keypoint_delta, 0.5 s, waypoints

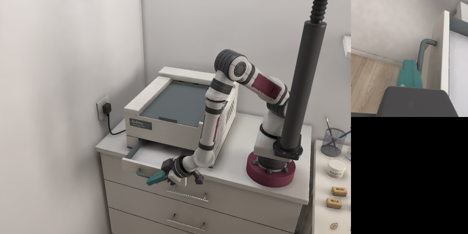R -82 741 822, -69 66 30, 23 -20 95, 0. Camera 779, 0 51 86, 100 0 0

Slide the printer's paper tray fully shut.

R531504586509499526514498524
